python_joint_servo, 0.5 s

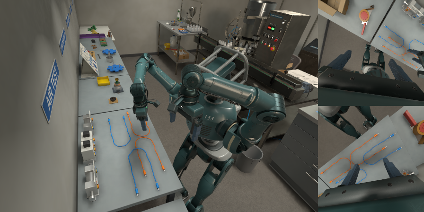R joints 143 36 -123 105 -40 84 -89, 376 -144 309, -13 11 -99, 62 78 0, 70. L joints 160 17 -130 71 -28 107 -142, 392 140 501, 0 0 -100, 0 -100 0, 110. Torso joints 403. Base. Camera 777 482 952, -50 -64 -58, -81 59 5
right.servo_j([2.504, 0.635, -2.152, 1.831, -0.699, 1.466, -1.548])
right.gripper.move(0.070)
left.servo_j([2.791, 0.305, -2.266, 1.239, -0.484, 1.862, -2.471])
left.gripper.move(0.110)
torso.move(0.403)
base.move(0.000, 0.000, 0.000)

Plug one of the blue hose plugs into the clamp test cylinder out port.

right.servo_j([2.380, 0.609, -2.216, 1.923, -0.744, 1.167, -1.184])
right.gripper.move(0.057)
left.servo_j([2.791, 0.304, -2.266, 1.237, -0.484, 1.863, -2.471])
